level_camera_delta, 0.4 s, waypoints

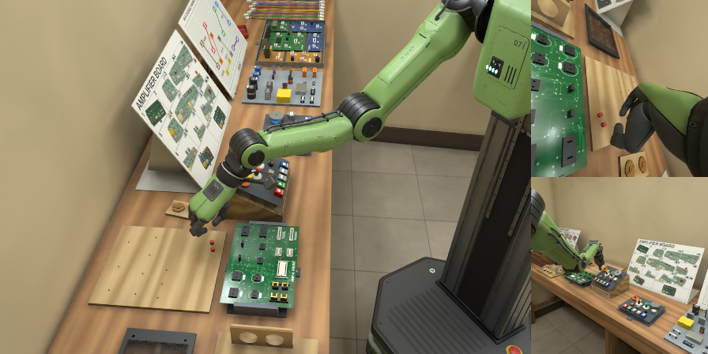R -149 840 823, -17 97 19, -72 1 -69, 7, tips 17 31 106, 18 63 108, 7 43 74, -10 40 66. Base. Camera 894, -1 64 77, 100 2 0

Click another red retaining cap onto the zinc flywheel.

R501532499500499500499t500500500m500500500r500500500 B500500500
